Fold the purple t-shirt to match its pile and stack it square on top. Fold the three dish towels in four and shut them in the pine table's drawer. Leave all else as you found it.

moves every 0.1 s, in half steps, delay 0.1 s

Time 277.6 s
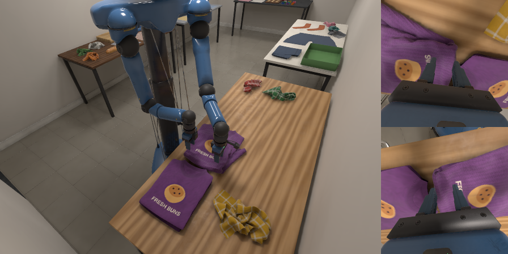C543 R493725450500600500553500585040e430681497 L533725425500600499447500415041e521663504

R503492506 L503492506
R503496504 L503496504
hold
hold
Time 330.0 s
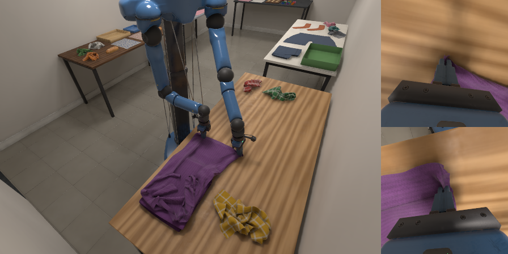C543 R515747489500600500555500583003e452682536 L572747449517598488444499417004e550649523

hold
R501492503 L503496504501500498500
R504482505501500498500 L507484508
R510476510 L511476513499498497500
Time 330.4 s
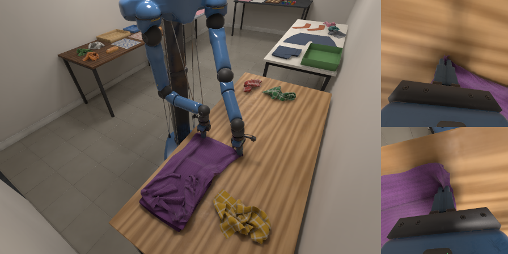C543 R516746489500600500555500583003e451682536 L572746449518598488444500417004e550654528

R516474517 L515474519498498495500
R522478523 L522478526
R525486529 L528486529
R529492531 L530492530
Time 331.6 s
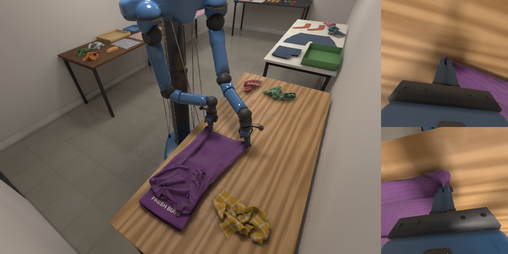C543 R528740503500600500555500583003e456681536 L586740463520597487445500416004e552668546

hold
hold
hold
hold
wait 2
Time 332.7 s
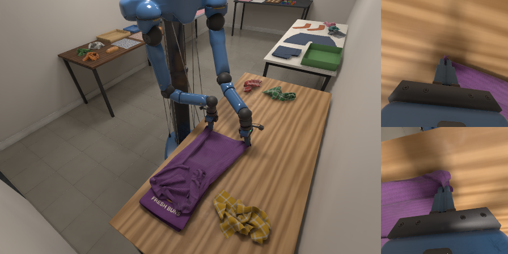C543 R529740504500600501555499583003e457681538 L587740464520597488445501416004e554667547

B486524500
B484528500
B483532500
B481535500
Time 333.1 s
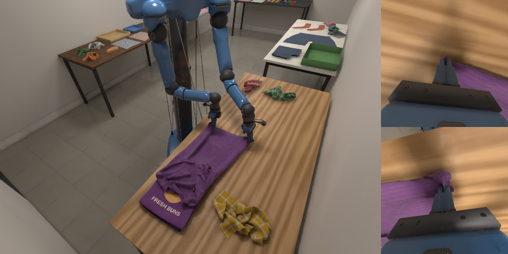C543 R536740515500600500555500583003e464681548 L594740475520597488445501416004e560667558

B479538500
B478541500
B477543500
B476544500
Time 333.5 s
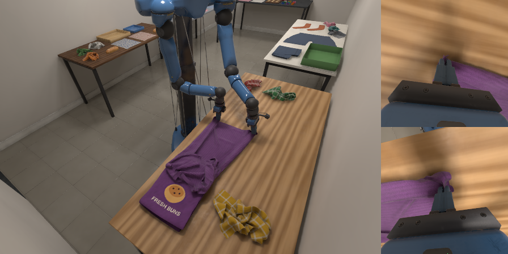C543 R547740531500600500555500583003e474681565 L604740491520597488445501416004e571667574

B475545500
B474546500
B474546500
B475546500
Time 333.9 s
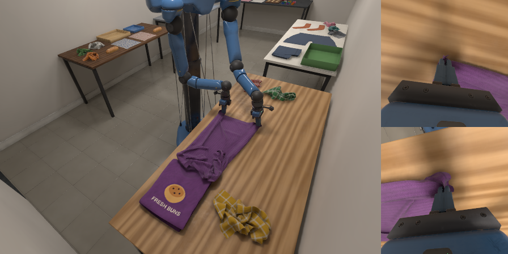C543 R559740550500600500555500583003e487681584 L617740510520597488445501416004e583667593

B476545500
B476544500
B477542500
B478539500
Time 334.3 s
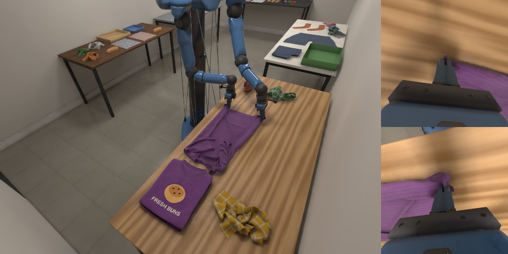C543 R572740570500600500555500583003e499681604 L629740530520597487445501416004e596667613

B480536500
B482534500
B484530500
B486526500
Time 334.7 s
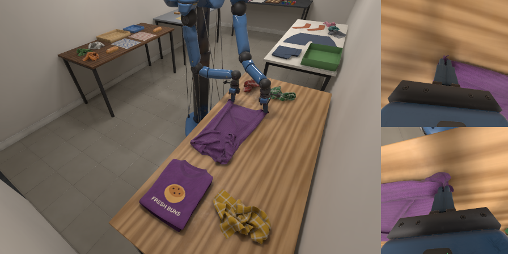C543 R582740586500600500555500583003e510681620 L640740546520597487445501416004e606667629

B488522500
L498500499 B490517500
B493512500
B496508500
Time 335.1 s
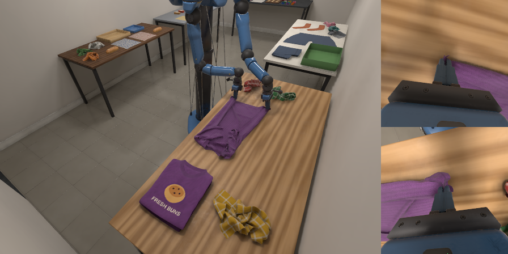C543 R589740596500600500555500583003e516681629 L646740556520597487445500416004e612667638

hold
hold
hold
hold
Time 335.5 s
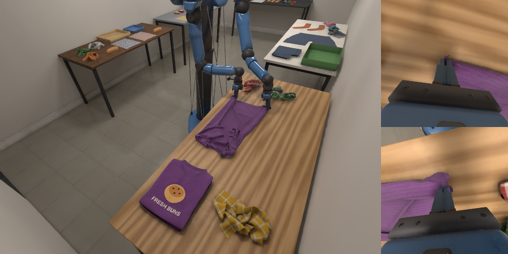C543 R590740598500600500555500583003e517681631 L647740558520597487445501416004e614667640

hold
hold
hold
hold
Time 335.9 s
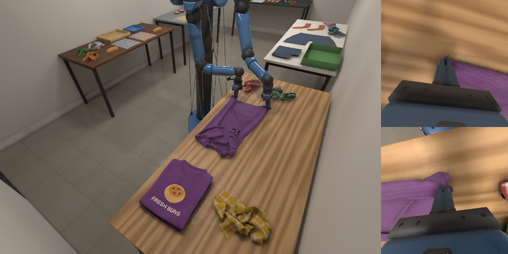C543 R590740597500600500555500583003e517681631 L647740558520597488445501416004e614667640

hold
hold
hold
hold
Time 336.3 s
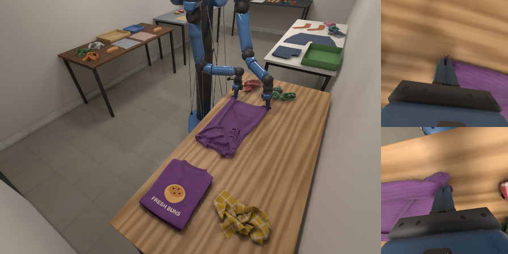C543 R590740597500600500555500583003e517681631 L647740557520597488445501416004e614667640

hold
hold
hold
hold
R496498503500500500509
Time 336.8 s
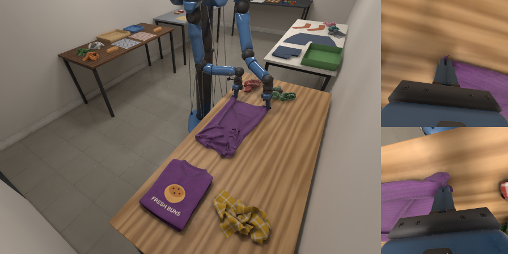C543 R590740597500600500555500583003e517681631 L647740558520597488445501416004e614667640

R493496505
R492496507
R492498507500500500509
R490498506
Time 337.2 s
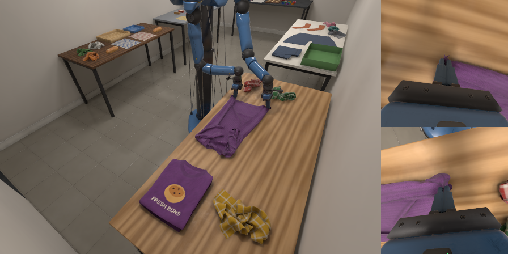C543 R588739598500600500555500583004e516681632 L647740558520597488445501416004e614667640

R491496504
R493496505
R493496505
R492496507
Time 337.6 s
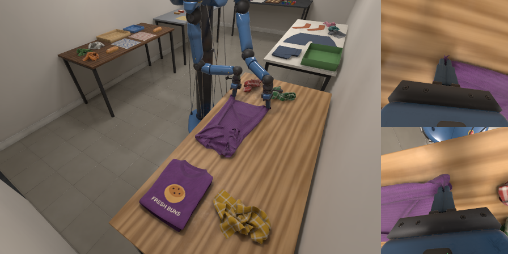C543 R586739599500600500555500583004e514682633 L647740558520597488445501416004e614667640

R492498507
R492498507
R493496505
R493496505
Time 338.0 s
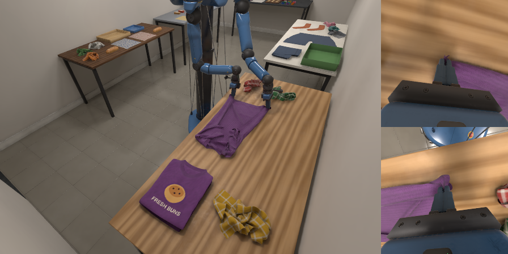C543 R584738601500600500555500583004e511682634 L647740558520597488445501416004e614667640

R493496505
R492498507
R492498507
hold
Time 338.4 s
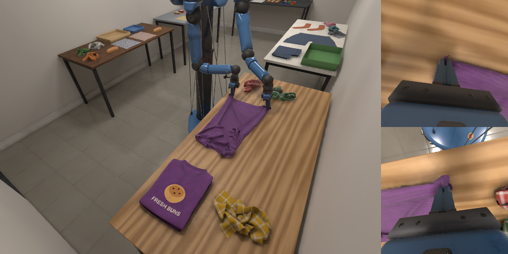C543 R583738602500600500555500583004e510682634 L647740558520597488445501416004e614667640

R497498501
hold
hold
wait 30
R509496496497500496490 L493490505503500504500
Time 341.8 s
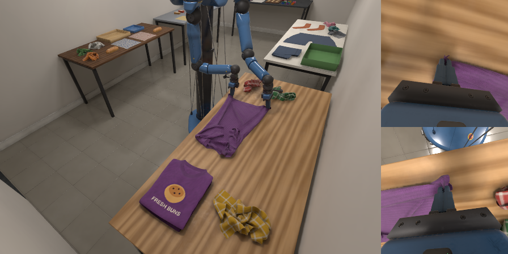C543 R582738602500600500555500583004e509682635 L647740558520597488445501416004e614667640

R519492490493500492500 L484482512506500510500
R527490483491500486500 L476480519510500515500
R534492480489500483500 L472480523511500517500
R534496480489500483500 L472486523512500520500
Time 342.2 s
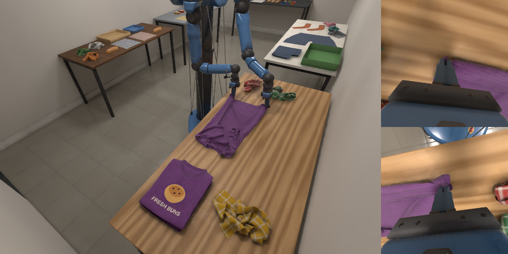C543 R586736600506600496555500583003e510682635 L644737560514599492445501416004e614668641

R531500480489500483500 L472496523512500520500
R529506479488500484500 L471504521511500517500
R528512481488500484500 L470512522511500517500
R527520483491500484500 L470518522513500518500
